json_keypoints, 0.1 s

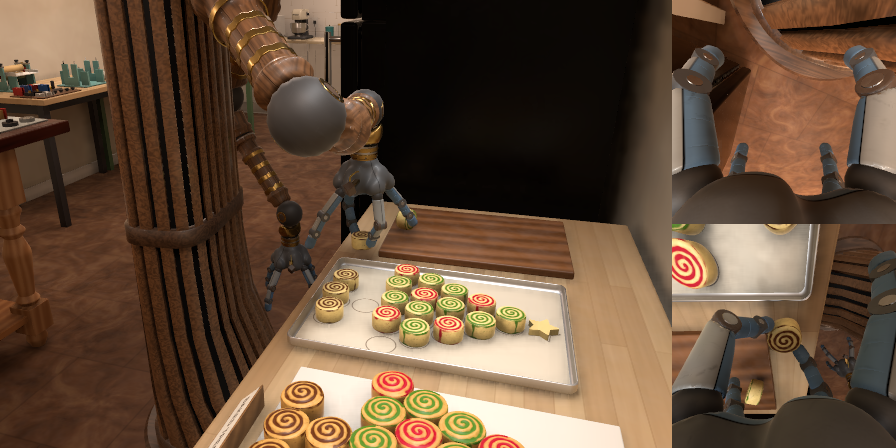R 365 -126 938, 1 -1 -100, -63 78 -1, 46, tips 0 -33 178, 131 0 168, 0 33 179, -133 0 168. L 66 298 524, -1 0 -100, -47 -88 0, 195, tips 0 110 179, 110 0 179, 0 -110 179, -110 0 179. Base. Camera 540 -1284 1442, -19 91 -38, 98 20 0
{"right": {"points": [364.2, -125.8, 1057.6, 385.7, -152.2, 937.9, 344.0, -100.6, 937.4], "thumb": [0.0, -32.5, 178.5], "index": [131.4, 0.1, 168.2], "middle": [-0.1, 33.4, 178.6], "ring": [-133.3, 0.0, 167.7]}, "left": {"points": [66.3, 298.1, 643.9, 15.2, 202.8, 524.3, 115.9, 393.2, 523.5], "thumb": [0.0, 109.7, 178.9], "index": [109.7, 0.0, 178.9], "middle": [0.0, -109.8, 178.8], "ring": [-109.8, 0.0, 178.8]}, "base": [0.0, 0.0, 0.000]}

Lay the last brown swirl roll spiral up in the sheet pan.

{"right": {"points": [369.9, -162.4, 1074.1, 385.9, -182.6, 954.1, 356.9, -140.3, 954.1], "thumb": [0.0, -30.3, 177.6], "index": [133.0, 0.0, 167.8], "middle": [-0.1, 29.1, 176.7], "ring": [-133.3, 0.0, 166.7]}, "left": {"points": [66.3, 298.5, 643.7, 15.2, 203.1, 524.2, 115.9, 393.5, 523.2]}, "base": [-0.1, -0.1, 0.000]}
